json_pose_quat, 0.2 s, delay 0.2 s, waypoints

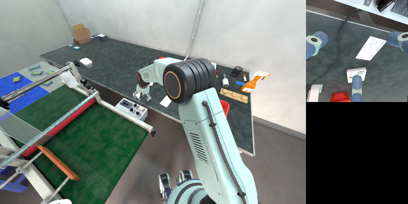R 609 207 155, 30 7 -95, 70 67 26, 92, tips 0 -54 147, 47 27 147, -47 27 146. Base. Head -7 50. Camera 51 200 734, 64 -8 -77, -13 -99 0
{"arm": {"position": [0.609, 0.207, 0.155], "rotation": [0.124, 0.398, 0.904, 0.091], "gripper": 0.092, "thumb": [0.000, -0.054, 0.147], "index": [0.047, 0.027, 0.147], "middle": [-0.047, 0.027, 0.146]}, "base": [0.000, 0.000, 0.000], "head": [-0.130, 0.873]}

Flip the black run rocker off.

{"arm": {"position": [0.625, 0.254, 0.145], "rotation": [0.116, 0.437, 0.885, 0.110], "middle": [-0.047, 0.026, 0.146]}, "base": [-0.001, 0.000, 0.000], "head": [-0.121, 0.872]}
